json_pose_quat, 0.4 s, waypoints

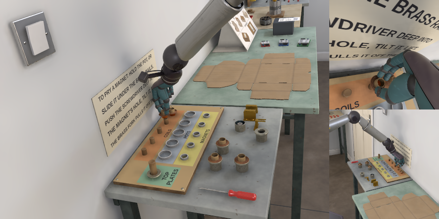R 760 -91 56, -1 0 -100, 82 -57 -1, 18, tips 15 30 125, 24 62 126, 6 65 126, -10 42 58, -21 41 53. Base. Camera 242 772 554, 46 -77 -44, -88 -44 -15
{"arm": {"position": [0.760, -0.091, 0.056], "rotation": [0.003, -0.886, -0.464, 0.003], "gripper": 0.018, "thumb": [0.015, 0.030, 0.125], "index": [0.024, 0.062, 0.126], "middle": [0.006, 0.065, 0.126], "ring": [-0.010, 0.042, 0.058], "little": [-0.021, 0.041, 0.053]}, "base": [0.000, 0.000, 0.000]}

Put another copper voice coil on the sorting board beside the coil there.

{"arm": {"position": [0.760, -0.095, 0.046], "rotation": [0.002, -0.885, -0.465, 0.003], "gripper": 0.004, "thumb": [0.016, 0.039, 0.122], "index": [0.023, 0.058, 0.125], "middle": [0.006, 0.059, 0.124]}}
